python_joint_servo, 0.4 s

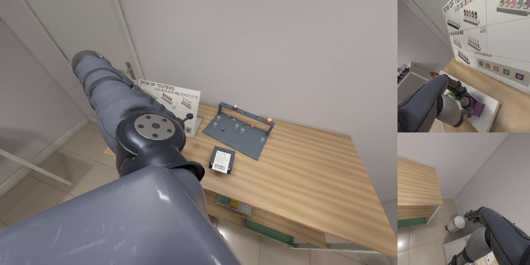R joints -52 82 100 121 95 -99 23, 351 -437 525, 0 0 -100, 100 0 0, 96, tips 15 -12 123, 21 106 124, 4 106 125, -13 107 122, -28 104 102. L joints 67 106 -123 126 -147 76 -25, 150 550 110, -1 1 -100, 35 -94 -1, 20, tips 17 -28 124, 24 -65 126, 5 -62 125, -10 -43 56, -22 -41 51. Torso joints 858. Base. Head 63 51. Camera 84 67 724, 29 56 -77, 89 -46 0
right.servo_j([-0.911, 1.434, 1.743, 2.107, 1.666, -1.732, 0.407])
right.gripper.move(0.096)
right.move_thumb(0.015, -0.012, 0.123)
right.move_index(0.021, 0.106, 0.124)
right.move_middle(0.004, 0.106, 0.125)
right.move_ring(-0.013, 0.107, 0.122)
right.move_little(-0.028, 0.104, 0.102)
left.servo_j([1.161, 1.853, -2.152, 2.205, -2.565, 1.328, -0.430])
left.gripper.move(0.020)
left.move_thumb(0.017, -0.028, 0.124)
left.move_index(0.024, -0.065, 0.126)
left.move_middle(0.005, -0.062, 0.125)
left.move_ring(-0.010, -0.043, 0.056)
left.move_little(-0.022, -0.041, 0.051)
torso.move(0.858)
base.move(0.000, 0.000, 0.000)
head.move(1.094, 0.886)

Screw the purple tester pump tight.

right.servo_j([-0.910, 1.430, 1.744, 2.107, 1.667, -1.733, 0.404])
left.servo_j([1.154, 1.912, -2.094, 2.253, -2.551, 1.351, -0.489])
left.gripper.move(0.030)
left.move_thumb(0.018, -0.022, 0.124)
left.move_index(0.023, -0.072, 0.126)
left.move_middle(0.004, -0.069, 0.125)
left.move_ring(-0.010, -0.043, 0.057)
left.move_little(-0.021, -0.041, 0.052)
head.move(1.092, 0.885)
